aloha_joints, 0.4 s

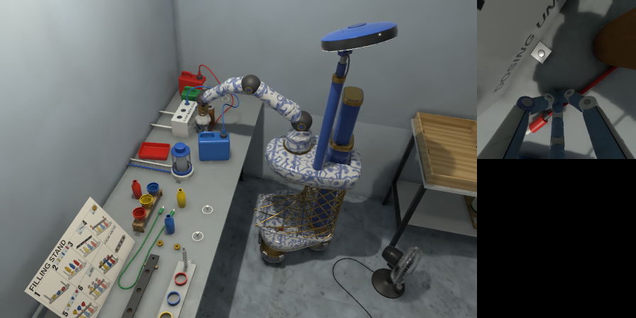R joints -5 50 -14 79 8 50 163, 623 -60 15, 4 -9 -100, -99 -14 -2, 0, tips 0 -3 145, 5 4 146, -4 5 146. Torso joints 483. Base. Camera 96 1620 1415, 13 -72 -68, -98 -21 3
[-0.088, 0.870, -0.250, 1.383, 0.136, 0.865, 2.841, 0.00, 0.000, -0.003, 0.145, 0.005, 0.004, 0.146, -0.004, 0.005, 0.146, 0.483, 0.000, 0.000, 0.000]

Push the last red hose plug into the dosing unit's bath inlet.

[-0.069, 1.116, -0.326, 0.943, 0.299, 1.480, 3.003, 0.46, 0.000, 0.036, 0.110, -0.036, -0.021, 0.093, 0.038, -0.021, 0.090, 0.483, 0.000, 0.000, 0.000]
